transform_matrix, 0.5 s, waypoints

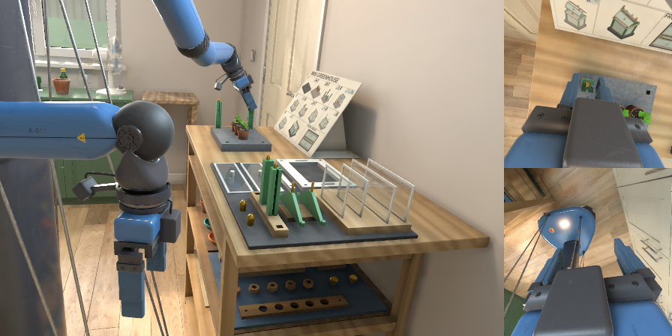R 225 -234 45, 0 0 -100, 0 -100 0, 94. L 315 834 123, 48 15 -86, 30 -95 0, 34. Base. Camera 374 -694 393, -2 94 -33, 100 5 8
right matrix: 1.000 0.000 0.001 0.225 0.000 -1.000 -0.001 -0.234 0.001 0.001 -1.000 0.045; gripper: 0.094
left matrix: 0.822 0.303 0.482 0.315 0.262 -0.953 0.154 0.834 0.506 0.000 -0.862 0.123; gripper: 0.034
base: 0.000 0.000 0.000

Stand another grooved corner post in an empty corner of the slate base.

right matrix: 1.000 0.000 0.001 0.225 0.000 -1.000 -0.001 -0.235 0.001 0.001 -1.000 0.045
left matrix: 0.822 0.304 0.482 0.308 0.262 -0.953 0.154 0.827 0.506 -0.001 -0.862 0.176
